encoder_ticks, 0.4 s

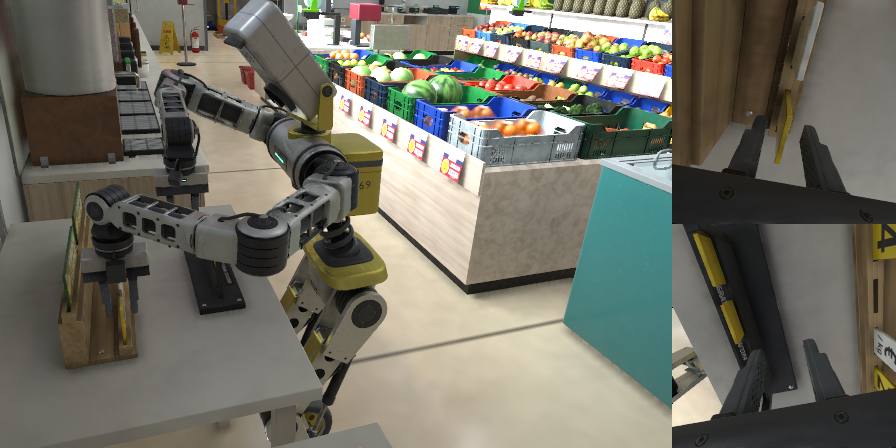R joints 113 10 -98 103 -68 81 -1, 344 30 153, 0 0 -100, 100 1 0, 38. L joints 89 50 -85 92 -91 94 -48, 485 262 90, 0 0 -100, -100 -1 0, 34. Torso joints 388. Base. Camera 434 1221 677, -33 -85 -41, -94 34 5
3339,2167,932,3224,1271,2975,2037,38,3056,2616,1083,3090,1015,3120,1502,34,388,0,0,2048

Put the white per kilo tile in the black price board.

3302,2222,896,3071,1244,3011,1833,38,3057,2616,1083,3090,1015,3120,1501,34,388,0,0,2048
